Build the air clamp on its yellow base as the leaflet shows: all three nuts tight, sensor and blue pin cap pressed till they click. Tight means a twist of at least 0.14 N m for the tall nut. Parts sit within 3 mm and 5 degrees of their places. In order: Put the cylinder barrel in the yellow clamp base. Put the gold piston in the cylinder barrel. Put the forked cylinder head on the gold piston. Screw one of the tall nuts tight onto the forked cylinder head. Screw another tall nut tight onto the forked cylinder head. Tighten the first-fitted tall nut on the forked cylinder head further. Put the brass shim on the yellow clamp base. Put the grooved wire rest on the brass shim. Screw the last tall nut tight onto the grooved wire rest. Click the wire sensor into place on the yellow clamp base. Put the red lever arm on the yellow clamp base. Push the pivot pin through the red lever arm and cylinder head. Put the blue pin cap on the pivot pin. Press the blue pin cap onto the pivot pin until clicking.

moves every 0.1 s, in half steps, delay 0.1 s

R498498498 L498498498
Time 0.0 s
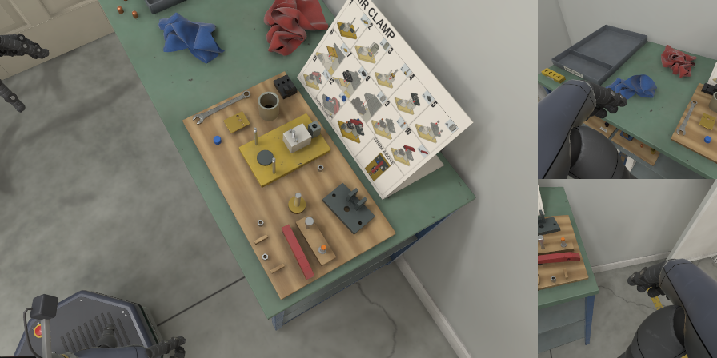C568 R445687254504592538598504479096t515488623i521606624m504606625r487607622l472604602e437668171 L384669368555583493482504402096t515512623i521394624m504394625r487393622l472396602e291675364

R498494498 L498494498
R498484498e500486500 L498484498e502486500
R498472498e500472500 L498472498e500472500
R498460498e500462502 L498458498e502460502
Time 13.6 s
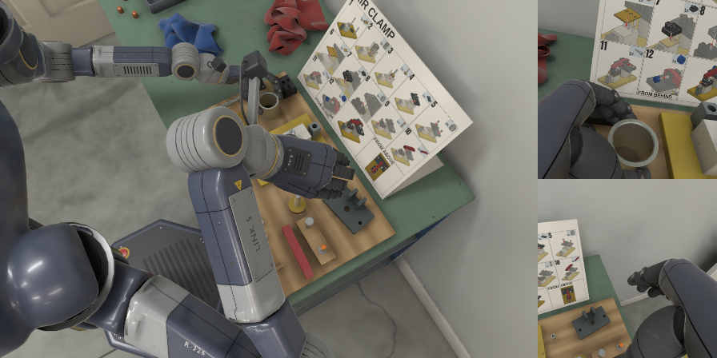C568 R511655319505592538597504477096t515488623i521606624m504606625r487607622l472604602e502642240 L494745401553567448430500428047t514487624i524426625m507425625r490460560l479461554e370706404

L497418494500502500500e499484522
L497400492500506500500e504478531
L500392488500510500500r499499499l500499499e511468542
L499394480500518500500e515454554
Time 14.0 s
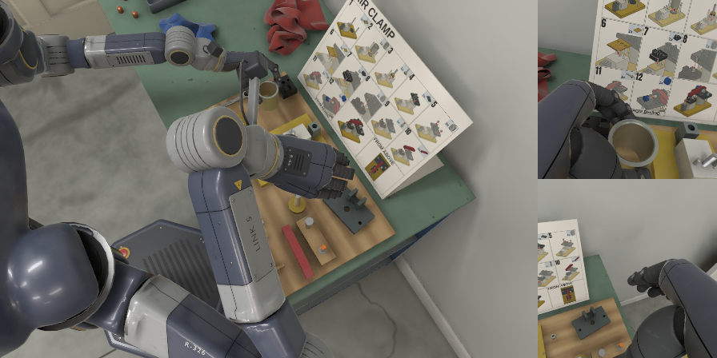C568 R511655319505592538597504477096t515488623i521606624m504606625r487607622l472604602e502642240 L494729400552567447429500430047t515487624i524426625m507425625r491459558l479460552e370704407

L498402469500526500500e520444561
L500418454500532498500r500499499l500499499e525442558
L500440437500540498500
L499464427498546500500
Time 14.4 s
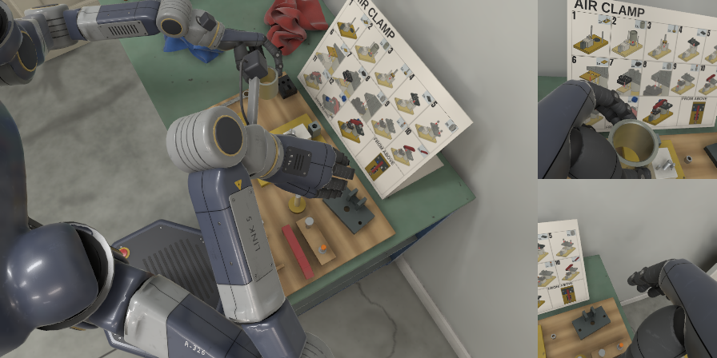C568 R511655319505592538597504477096t515488623i521606624m504606625r487607622l472604602e502642240 L494708393542567439417501444047t515487624i524426625m507425625r490459557l478459551e374692420

L500488421498548500500
L500514423500546500500
L501540430500544498500
L499566443500538500500
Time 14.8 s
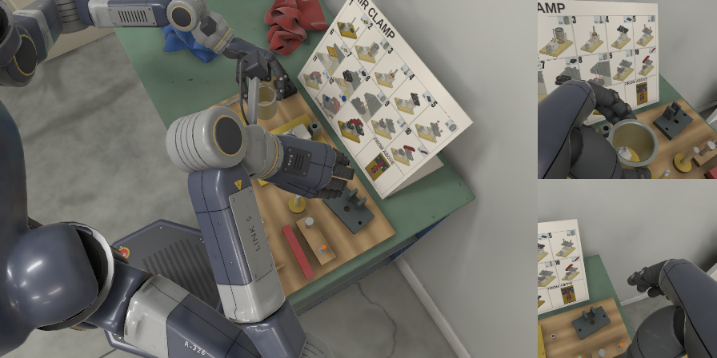C568 R511655319505592538597504477096t515488623i521606624m504606625r487607622l472604602e502642240 L493705376518567428403500476047t515487624i524426625m507425625r490458556l478458551e383687424

L499586460500528500500e528534473
L497596473500518500500e516536470
L498598486500510498500e508538467
L497584492500506498500e506532469
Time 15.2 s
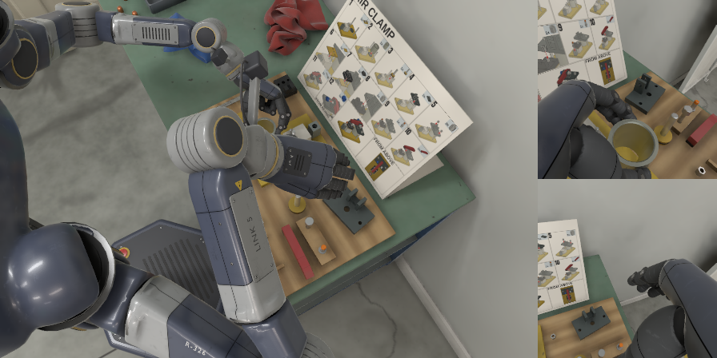C568 R511655319505592538597504477096t515488623i521606624m504606625r487607622l472604602e502642240 L493723366501567426400500499047t515487624i524426625m507425625r490458556l478458551e389694418

L497560496e505522476
L498534498
L498514500
hold
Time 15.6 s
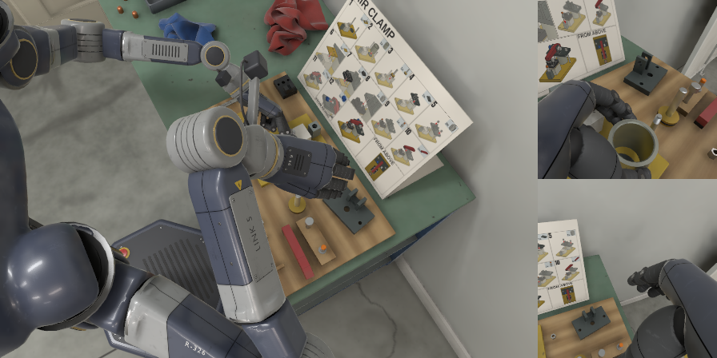C568 R511655319505592538597504477096t515488623i521606624m504606625r487607622l472604602e502642240 L493738365499567426400501502047t515487624i524426625m507425625r490458556l478458551e390700413

hold
hold
L498504500502500502500
L498512498504500503500
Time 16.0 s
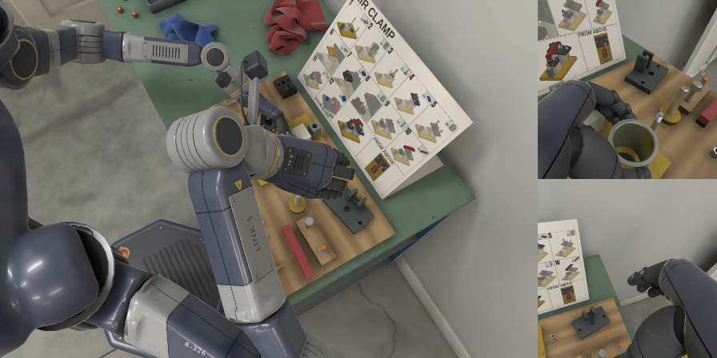C568 R511655319505592538597504477096t515488623i521606624m504606625r487607622l472604602e502642240 L493738365499567426400500501047t515487624i524426625m507425625r490458556l478458551e389700413

L498512498
L498510500
L496508499
L496506499
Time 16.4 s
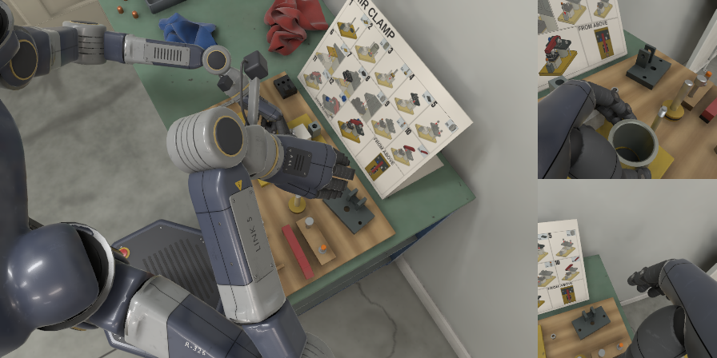C568 R511655319505592538597505477096t515488623i521606624m504606625r487607622l472604602e502642240 L493741365499568427400499501047t515487624i524426625m507425625r490458556l478458551e390700412

hold
hold
hold
L498500500t502488499i499506499m499505499r500499500
Lt500499500i500501500m500501500r500500499
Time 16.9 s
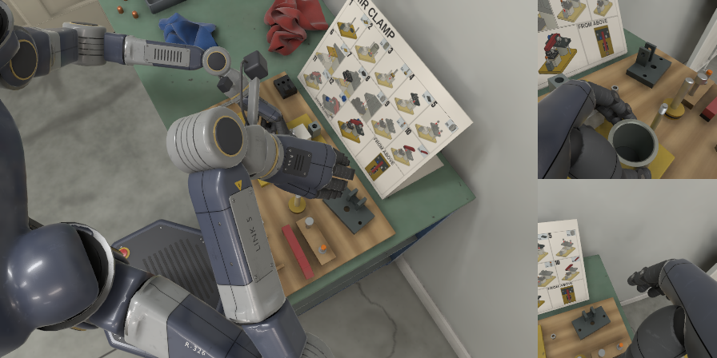C568 R511655318505592538597505477096t515488623i521606624m504606625r487607622l472604602e502642240 L493742365499568427400499501047t515487624i524426625m507425625r490458556l478458551e390701412

L498498500t500501500i500498500m500498500r500501500
Lt500502500i500497500m501497500r500501500
Lt500503500i500496500m500496500
Lt500506500i500490500m500493500r500501502l500501501
Lt500504500r500501503l501503503
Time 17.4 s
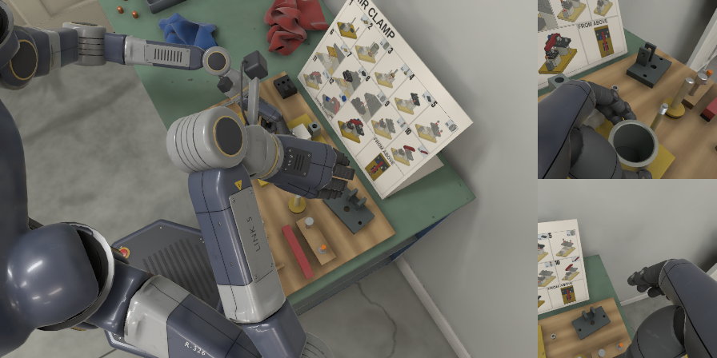C568 R511655318505592538597504477096t515488623i521606624m504606625r487607622l472604602e502642240 L493742365499568427400499501053t515490625i524423626m507421625r490459556l478458551e390701412

Lt500501500i500494500m500495500r500501507l500501504
Lt500498500l500501503
Ll500499504
Lr500500502l501501505
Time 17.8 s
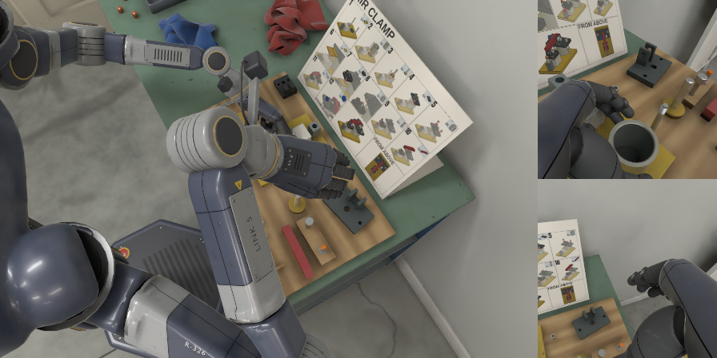C568 R511655319505592538597504477096t515488623i521606624m504606625r487607622l472604602e502642240 L493742365499568427400499501064t515493625i524415626m507415625r490460562l478460554e390701412

Lr500500502l501501504
Lr500500502
Lr500500502
hold
L498490500i500499500m500499500
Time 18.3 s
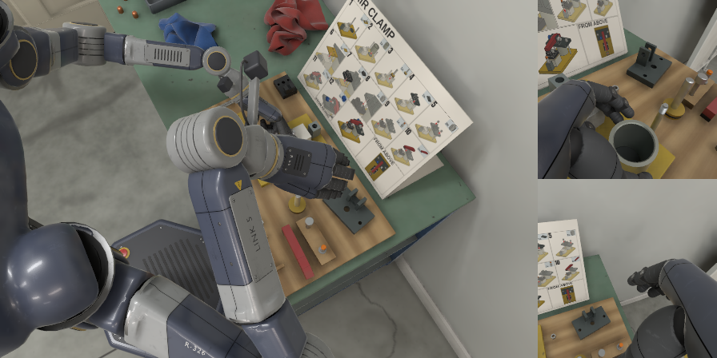C568 R511655319505592538597505477096t515488623i521606624m504606625r487607622l472604602e502642240 L493742365499568427400499501063t515492625i524415626m507415625r490460565l479461559e390701412

L498474500
L501458496
L507448491e513478522
L527446475498500500500e536476521
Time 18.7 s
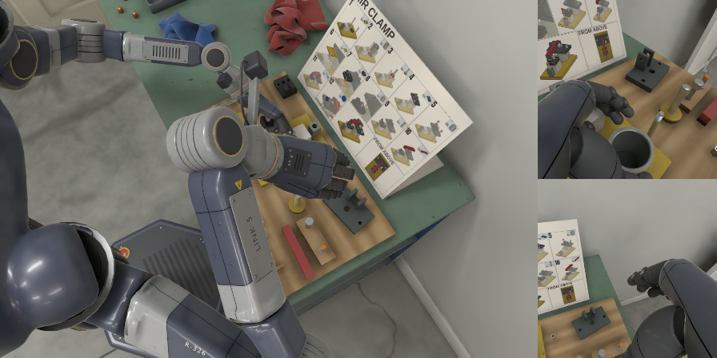C568 R511655319505592538597505477096t515488623i521606624m504606625r487607622l472604602e502642240 L493737365499568427400499501063t515492625i524414626m507414625r490460566l479461559e390699413

L553454452496498499500e563478508
L567474436e577482494
L568500430496496499500e579492480
L552516438
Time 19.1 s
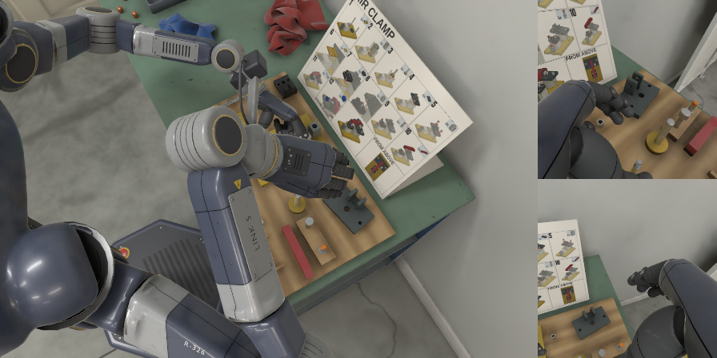C568 R511655319505592538597504476096t515488623i521606624m504606625r487607622l472604602e502642240 L503728355499567426400499501063t515492625i524414626m507414625r490460566l479461559e402694416

R496498499 L530522456
L511520475
L501510492
hold
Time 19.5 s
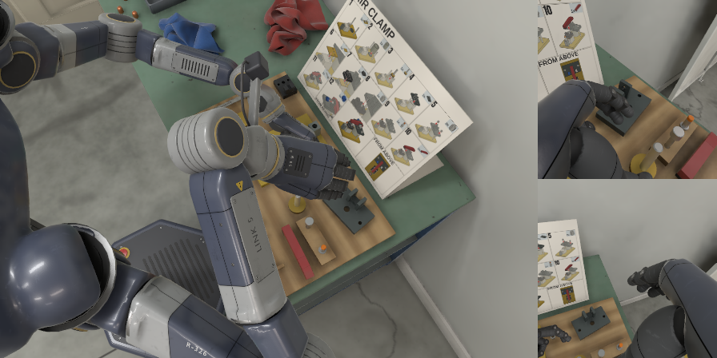C568 R511655318505592538597505477096t515488623i521606624m504606625r487607622l472604602e503642240 L512732345500566425400499500063t515492625i524414626m507414625r490460566l479461559e412695411

hold
hold
hold
L498512482t500497500i500503500m500504500
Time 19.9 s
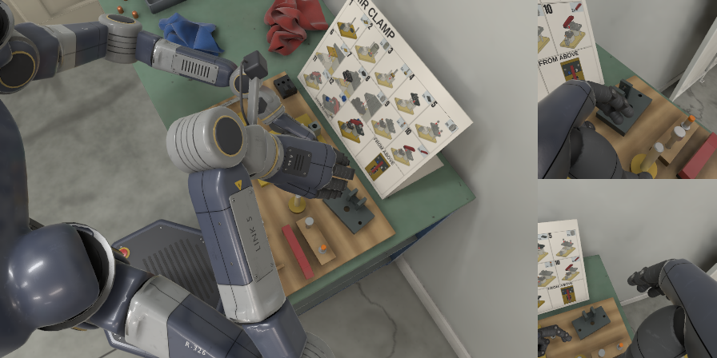C568 R511655319505592538597504477096t515488623i521606624m504606625r487607622l472604602e502642240 L512732345500566425400500499063t515492625i524414626m507414625r490460566l479461559e412695410

L496526465t500489500i500511500m500512500
L497530461500500498500t500489500
L499530464t500489500i500511500m500511500
L498526469t500498500i500502500m500502500
